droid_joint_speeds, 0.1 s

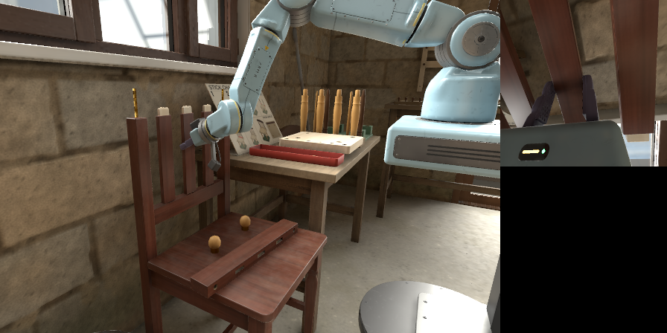R joints -14 69 19 94 50 -62 -12, 703 238 729, 88 0 -48, 0 100 0, 43. Torso joints 483. Camera 114 873 892, 49 -83 -25, -86 -51 1

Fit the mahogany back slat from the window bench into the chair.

[0.00, 0.00, 0.00, 0.00, 0.00, 0.00, 0.00, 0.53, 0.000]
